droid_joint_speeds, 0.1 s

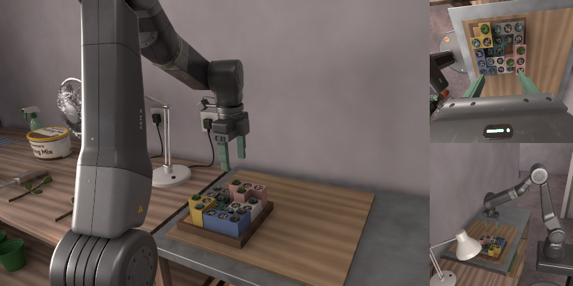R joints -5 28 89 0 64 -77, 521 -26 203, -1 0 -100, 99 -15 -1, 76. Torso joints 480. Camera -231 -343 567, 84 41 -36, 41 -91 -9

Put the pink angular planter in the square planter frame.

done
